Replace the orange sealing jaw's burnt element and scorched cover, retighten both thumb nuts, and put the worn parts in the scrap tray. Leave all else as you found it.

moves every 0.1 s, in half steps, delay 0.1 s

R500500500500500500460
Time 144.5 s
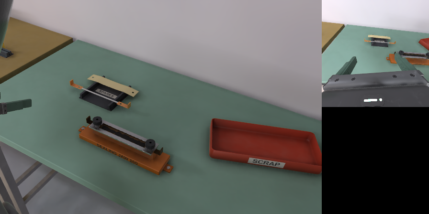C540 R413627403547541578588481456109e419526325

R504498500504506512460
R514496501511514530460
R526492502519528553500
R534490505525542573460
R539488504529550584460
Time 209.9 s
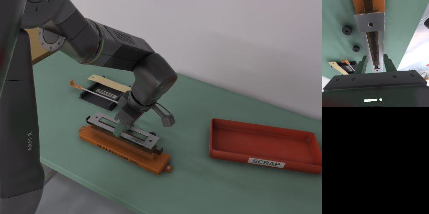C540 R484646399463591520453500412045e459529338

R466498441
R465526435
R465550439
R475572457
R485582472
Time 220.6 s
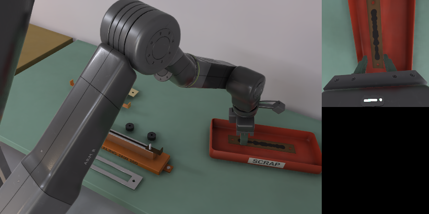C540 R578661412524596517485521403045e497556360

R483412493502502499500
R468416487504504498500
R449442480506506499500
R430468474508508498500
R415484468507510496500
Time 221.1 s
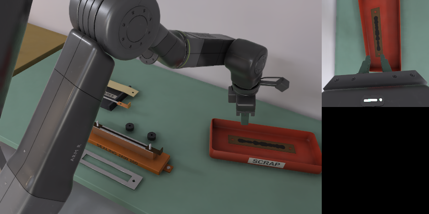C540 R571641409525595519482524405028e487545352

R408490463504512495500
R403496463500514496500
R403498463494514497500
R403500463487514498500
R403500463485516497500
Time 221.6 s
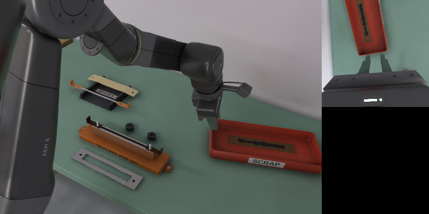C540 R549639400531593519474527408028e468532341

R402502461480518497500
R402504461476518497500
R411506465473518496500
R423512471473516496500
R440532477478512498500
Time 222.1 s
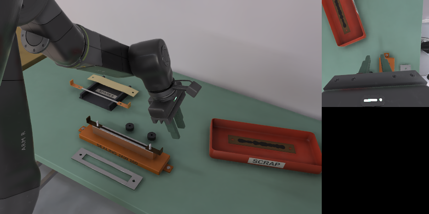C540 R521640389536593494459510410028e455528337

R459552483486508499500
R479558491491504500500
R492554498
R497544499500500500500
R499532498
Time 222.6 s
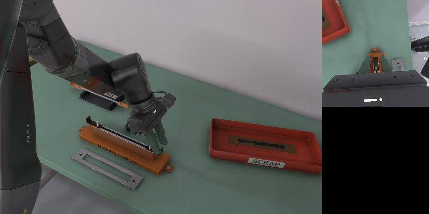C540 R512652385537591480453500412028e455531346

R499516498
hold
hold
R499498498500500500471
hold
hold
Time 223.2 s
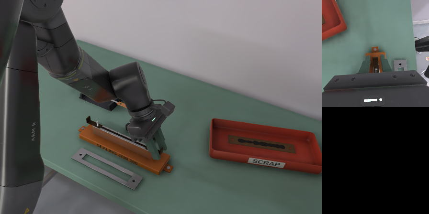C540 R512657385537591480453500412028e457533349

hold
hold
hold
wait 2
R497488499497500495500
R497478499495500491500
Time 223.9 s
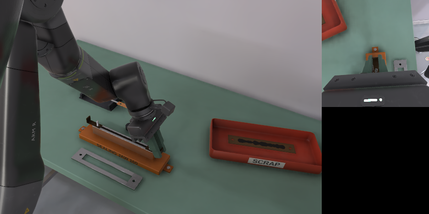C540 R512657385537591480453500412015e457533349

R497472499493500488500
R496470500493500488500
R496468500493500486500
R497468504493498488500
R503482514496490493500
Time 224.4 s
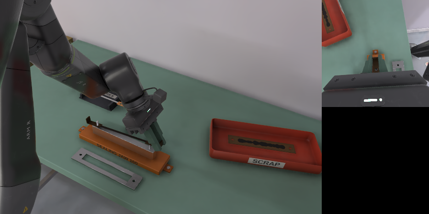C540 R512649385548584474453500412015e454532348

R509500522501484502500
R509518518506488511500
R506532506508494516500
R502538499510500519500
R498536496509502518513
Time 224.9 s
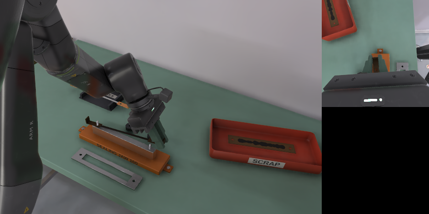C540 R514653389544588481460500408015e455533349

R498522496506502511500
hold
hold
hold
hold
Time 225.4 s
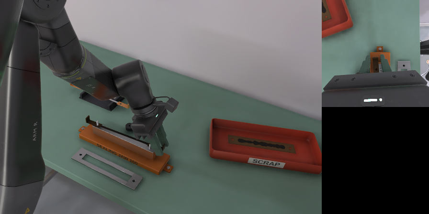C540 R514657389538591483459500409028e457533350

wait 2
R499484498
R497468499
R494452501
R485446506
R463456515
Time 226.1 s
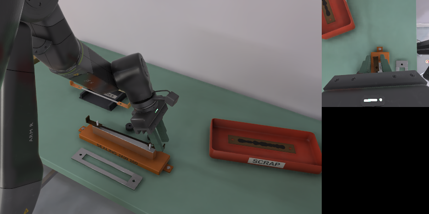C540 R513651389538591483459500409028e455531346

R439474526
R421488535
R412496540
R406500541
R406500541
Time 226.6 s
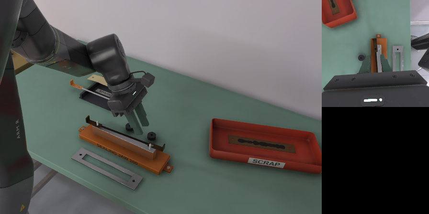C540 R497644397538591483459500409028e447529344

R406500541
R406500541
R406498541
R411502538
R427512532
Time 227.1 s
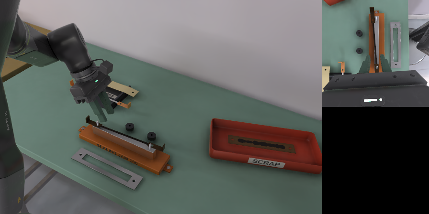C540 R471644408538591483459500409028e437531349

R445524525
R470536511
R488544504
R497540499
R499530498
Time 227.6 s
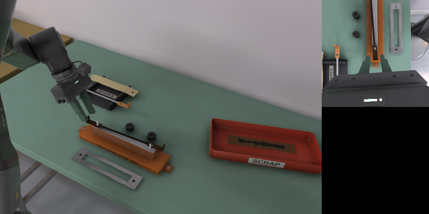C540 R458652413538591483459500409028e431535357

R501516497
hold
hold
R499498498501500502472
hold
